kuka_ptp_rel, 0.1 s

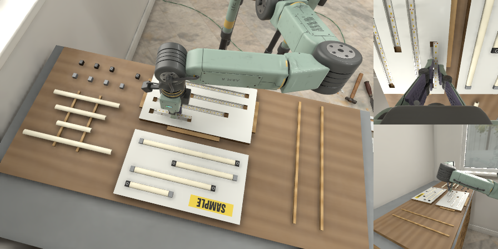R joints -28 107 86 104 72 90 9, 661 -214 82, 0 1 -100, 100 8 0, 9. Torso joints 590. Base. Camera 947 -102 737, -36 -9 -93, -30 95 3

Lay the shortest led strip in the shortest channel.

PTP_REL {A1 0.57, A2 -0.28, A3 0.47, A4 0.03, A5 0.39, A6 -0.38, A7 -0.48}
GRIP(6.5)
